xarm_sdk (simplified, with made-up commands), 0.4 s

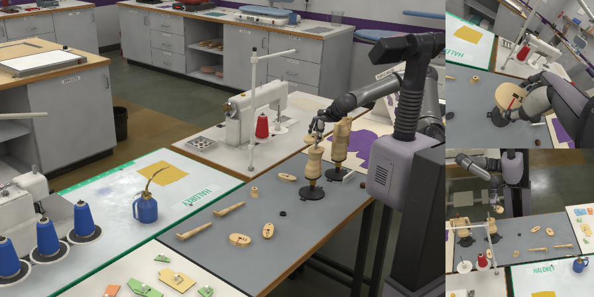R 463 -46 1058, 9 27 -96, 95 -30 0, 37, tips 13 4 105, 13 69 105, 5 38 52, -9 36 47. Base. Camera -719 1153 1795, 75 -50 -43, -55 -83 0
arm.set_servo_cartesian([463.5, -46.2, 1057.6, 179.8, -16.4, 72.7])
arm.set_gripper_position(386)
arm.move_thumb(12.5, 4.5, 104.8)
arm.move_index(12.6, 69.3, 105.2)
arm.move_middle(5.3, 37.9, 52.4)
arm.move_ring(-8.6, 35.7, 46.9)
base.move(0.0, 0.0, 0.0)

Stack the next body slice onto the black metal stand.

arm.set_servo_cartesian([487.7, -83.0, 1095.5, 179.7, -20.6, 92.9])
arm.set_gripper_position(227)
arm.move_thumb(13.7, 27.2, 102.6)
arm.move_index(14.2, 47.6, 101.4)
arm.move_middle(5.3, 38.0, 52.3)
arm.move_ring(-8.6, 35.7, 46.8)
base.move(0.2, -0.2, 0.0)
